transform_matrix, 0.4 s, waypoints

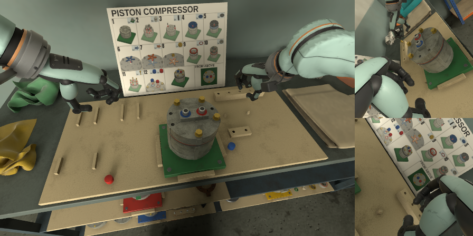R 549 -197 143, 1 -3 -100, 92 38 0, 12, tips 14 22 90, 14 57 91, 5 36 62. L 426 144 223, 0 0 -100, -44 90 0, 15, tips 14 -20 91, 14 -58 91, 5 -37 62. Base. Head -1 37. Camera 206 -1 461, 63 -1 -78, -2 -100 0
right matrix: -0.384 0.923 0.011 0.549 0.923 0.384 -0.029 -0.197 -0.031 -0.002 -1.000 0.143; gripper: 0.012; thumb: 0.014 0.022 0.090; index: 0.014 0.057 0.091; middle: 0.005 0.036 0.062
left matrix: -0.896 -0.443 -0.002 0.426 -0.443 0.896 -0.001 0.144 0.002 0.000 -1.000 0.223; gripper: 0.015; thumb: 0.014 -0.020 0.091; index: 0.014 -0.058 0.091; middle: 0.005 -0.037 0.062
base: 0.000 0.000 0.000
head: -0.017 0.646

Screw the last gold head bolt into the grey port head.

right matrix: -0.193 0.981 0.002 0.661 0.981 0.193 -0.013 -0.306 -0.013 -0.001 -1.000 0.090; gripper: 0.013
left matrix: -0.896 -0.443 -0.002 0.426 -0.443 0.896 0.000 0.144 0.002 0.001 -1.000 0.223
